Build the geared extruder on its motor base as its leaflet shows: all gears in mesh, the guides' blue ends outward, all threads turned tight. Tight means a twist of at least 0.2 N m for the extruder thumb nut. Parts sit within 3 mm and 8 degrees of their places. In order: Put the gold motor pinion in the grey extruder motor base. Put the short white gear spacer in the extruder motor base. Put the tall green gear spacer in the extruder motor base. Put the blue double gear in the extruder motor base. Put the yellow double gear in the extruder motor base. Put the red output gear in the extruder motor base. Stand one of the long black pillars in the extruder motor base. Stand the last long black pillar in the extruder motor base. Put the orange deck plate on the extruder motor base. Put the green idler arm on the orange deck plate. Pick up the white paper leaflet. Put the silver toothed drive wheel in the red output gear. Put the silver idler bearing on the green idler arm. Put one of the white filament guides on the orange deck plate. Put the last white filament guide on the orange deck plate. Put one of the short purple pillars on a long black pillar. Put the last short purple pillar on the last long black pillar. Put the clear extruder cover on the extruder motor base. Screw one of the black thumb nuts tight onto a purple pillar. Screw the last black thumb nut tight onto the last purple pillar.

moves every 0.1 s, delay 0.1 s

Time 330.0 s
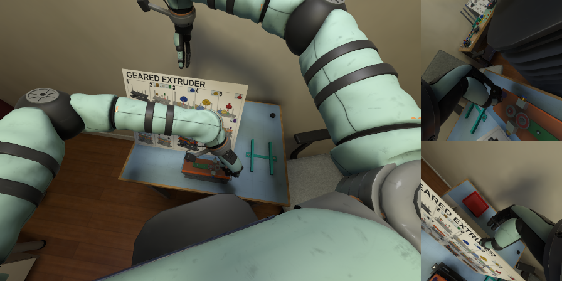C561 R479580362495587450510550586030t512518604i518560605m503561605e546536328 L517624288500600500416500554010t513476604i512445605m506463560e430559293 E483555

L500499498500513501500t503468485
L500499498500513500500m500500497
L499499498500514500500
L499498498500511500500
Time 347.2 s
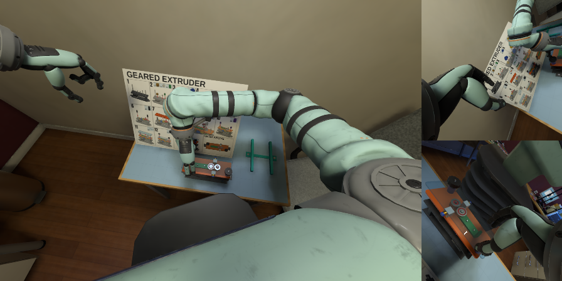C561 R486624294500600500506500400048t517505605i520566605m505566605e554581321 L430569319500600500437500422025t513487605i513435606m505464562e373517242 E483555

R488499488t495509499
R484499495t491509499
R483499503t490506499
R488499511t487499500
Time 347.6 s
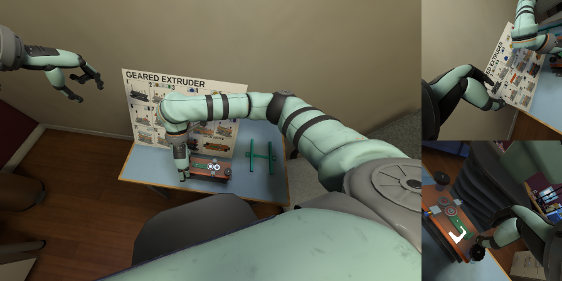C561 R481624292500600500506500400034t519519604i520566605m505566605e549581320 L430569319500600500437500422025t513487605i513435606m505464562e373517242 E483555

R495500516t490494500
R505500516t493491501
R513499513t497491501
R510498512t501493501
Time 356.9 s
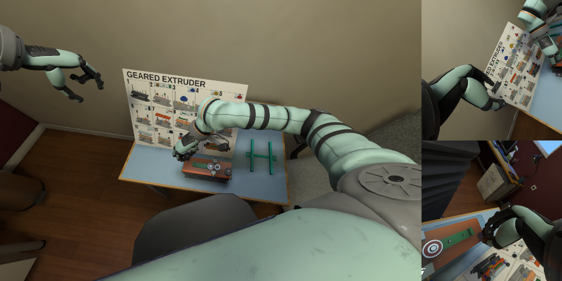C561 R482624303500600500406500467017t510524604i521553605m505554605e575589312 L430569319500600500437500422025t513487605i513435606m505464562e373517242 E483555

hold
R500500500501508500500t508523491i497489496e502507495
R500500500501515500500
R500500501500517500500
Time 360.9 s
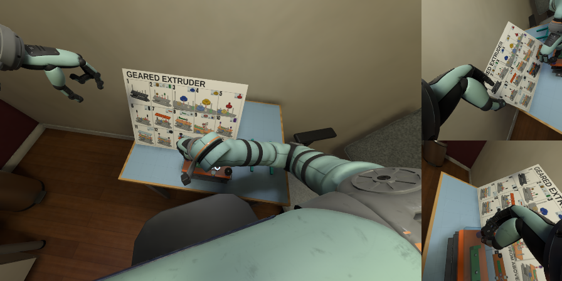C561 R483624303500600500440500580017t511523604i520554605m505551604e563612293 L430569319500600500437500422025t513487605i513435606m505464562e373517242 E483555

hold
R499500499500502500500
hold
Rt512525491
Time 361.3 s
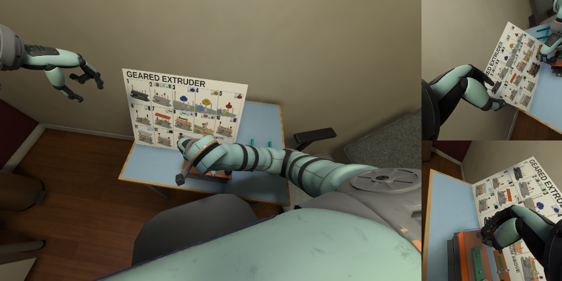C561 R482624303500600500444500583017t510523604i520554605m505551604e562612292 L430569319500600500437500422025t513487605i513435606m505464562e373517242 E483555

R499500499500501500500
R499500499500507500500
R499500499500514500500
R499500499500516500500
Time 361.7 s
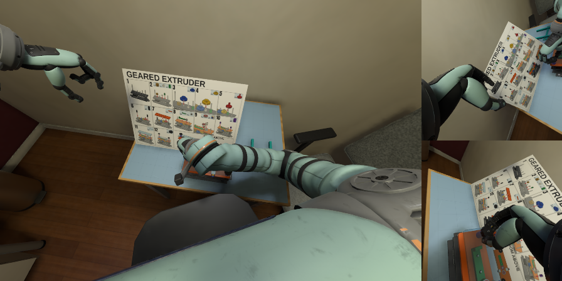C561 R482624303500600500448500585017t510523604i520554605m505551604e561614290 L430569319500600500437500422025t513487605i513435606m505464562e373517242 E483555

R499500499500516500500t514525490
R499500499501510500500
hold
hold
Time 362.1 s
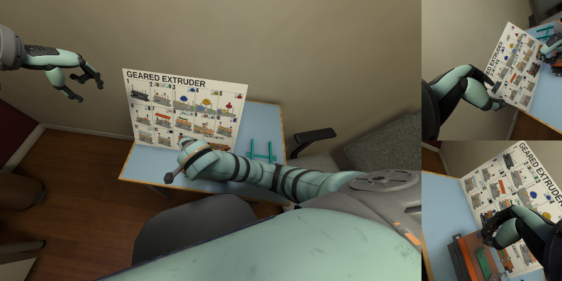C561 R483624303500600501466499594016t508523604i520553605m505551604e555618281 L430569319500600500437500422025t513487605i513435606m505464562e373517242 E483555

R500499500500500500500
hold
hold
hold
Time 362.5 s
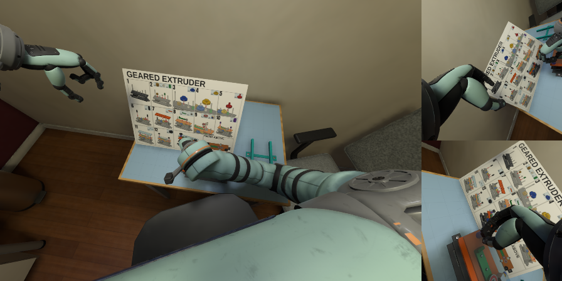C561 R483624303500600500465499594016t509523604i520553605m505551604e555618282 L430569319500600500437500422025t513487605i513435606m505464562e373517242 E483555

Rt513522493i498489497m500494498
Rt506509498i499495499m500498499
Rt500499500i500501500m500501500
Rt500499500m500501500
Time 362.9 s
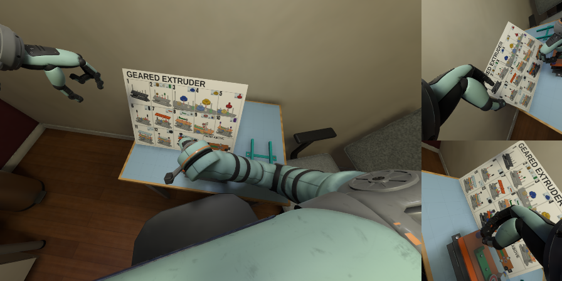C561 R483624303500600501465499594018t508522604i520554605m505551604e555618282 L430569319500600500437500422025t513487605i513435606m505464562e373517242 E483555

Rt501499500i500502500m500502500
Rt501499500i500503500m500503500
Rt502496500i500505500m500505500
Rt504491500i500509500m500510501
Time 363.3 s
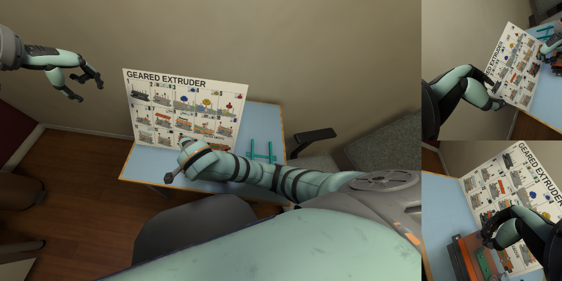C561 R483624303500600500466499594023t507520604i520557605m505555604e555618281 L430569319500600500437500422025t513487605i513435606m505464562e373517242 E483555

Rt506491500m500509501
R501499499t506492501m500507501
Rt506495500
Rt504497501
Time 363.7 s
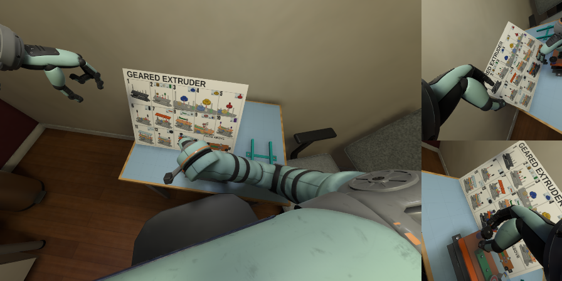C561 R483624303500600500466500594039t513512604i520564605m505563605e555618281 L430569319500600500437500422025t513487605i513435606m505464562e374517242 E483555

Rt503499500m500501500
Rt500501500
Rt499502500
R500499499
R500499499500501500500t498503500
Rt499503500
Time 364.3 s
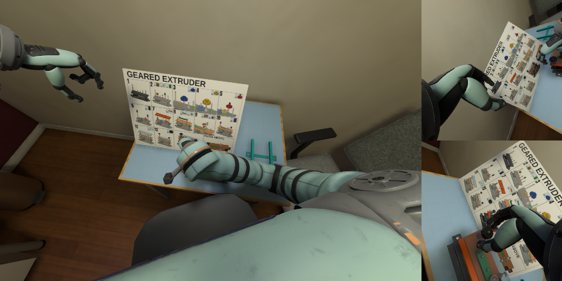C561 R482624303500600500466500594041t514511604i520564605m505564605e555619281 L430569319500600500437500422025t513487605i513435606m505464562e374517242 E483555

Rt499504500
hold
Rt499504500
hold
Rt499503500
R501499499500500500500t499500500i500502500m500502500
R501492499500497500500t499498500i500504500m500504500
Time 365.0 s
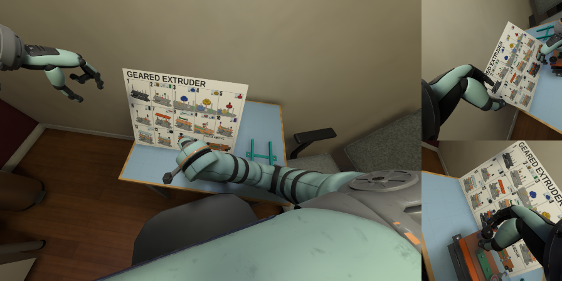C561 R482624303500600500466500594037t513514604i520564605m505564605e554619280 L430569319500600500437500422025t513487605i513435606m505464562e374517242 E483555

R501482499500493500500t499496500
R500475498500485500500
R500471496500476500500t500497500e502490522
R501469496500471500500
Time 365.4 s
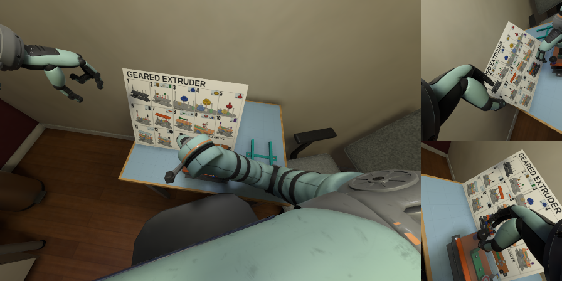C561 R482616302500600500450500587044t512512604i520568605m505568605e553617284 L430569319500600500437500422025t513487605i513435606m505464562e374517242 E483555

R501469497500469500500
R501470497500470500500
R501470496500471500500
R501475497500476500500
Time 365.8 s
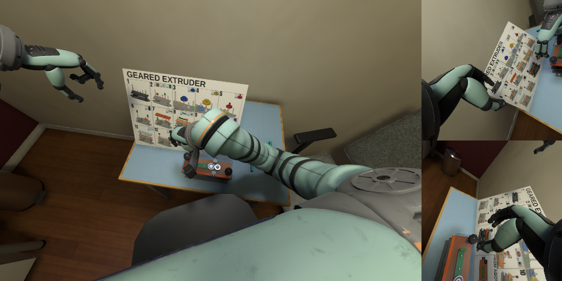C561 R482605301500600500420500560045t512510604i520568605m505568605e553612293 L430569319500600500437500422025t513487605i513435606m505464562e374517242 E483555

R500482498499483501500
R501489498499491501500
R501495498500497500500
hold
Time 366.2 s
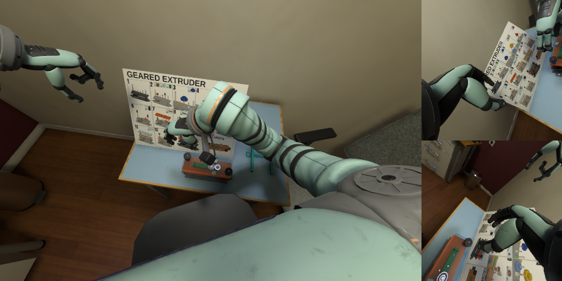C561 R482597300500600500406500535045t512510604i520568605m505568605e554606301 L430569319500600500437500422025t513487605i513435606m505464562e374517242 E483555

hold
hold
R501499500
hold
R501499499
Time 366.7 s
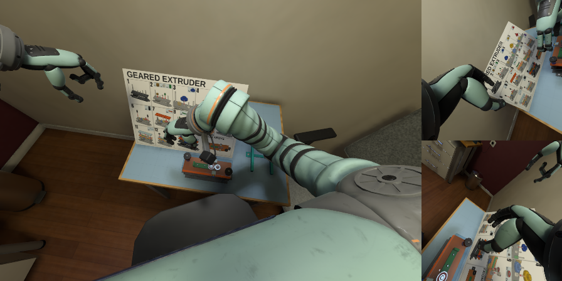C561 R482597300500600500406500535045t512510604i520568605m505568605e554606301 L430569319500600500437500422025t513487605i513435606m505464562e374517242 E483555

hold
hold
hold
hold
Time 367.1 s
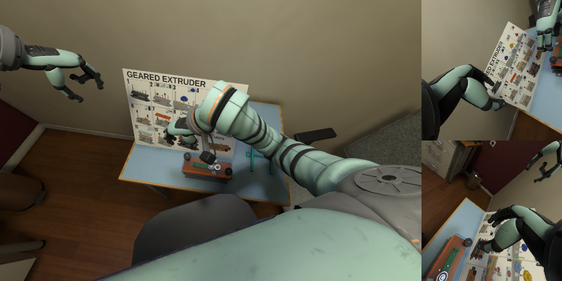C561 R482597300500600500406500535045t512510604i520568605m505568605e554606301 L430569319500600500437500422025t513487605i513435606m505464562e374517242 E483555

hold
hold
hold
hold
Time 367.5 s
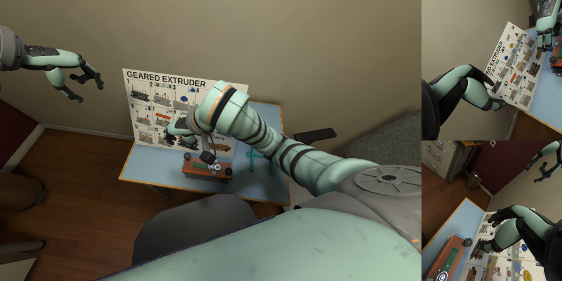C561 R482597300500600500406500535045t512510604i520568605m505568605e554606301 L430569319500600500437500422025t513487605i513435606m505464562e374517242 E483555

done
